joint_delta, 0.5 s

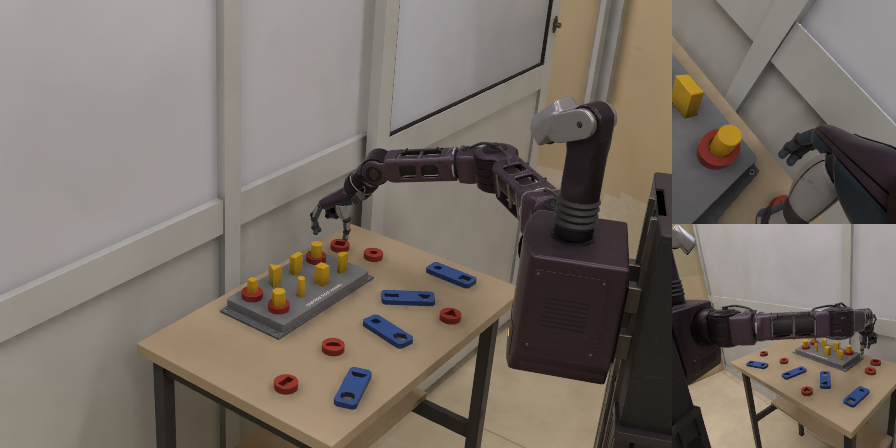R joints 85 70 -98 67 87 -42 12, 549 -499 63, -1 1 -100, 98 -21 -1, 56, tips 12 5 105, 20 74 106, 5 74 105, -8 34 53, -18 33 48. Torso joints 600. Base. Camera 111 1399 1051, 20 -87 -44, -97 -24 5

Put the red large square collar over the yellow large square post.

R461489496400536539476501t500500500i500500500m500500500r500500502l500500502 T501
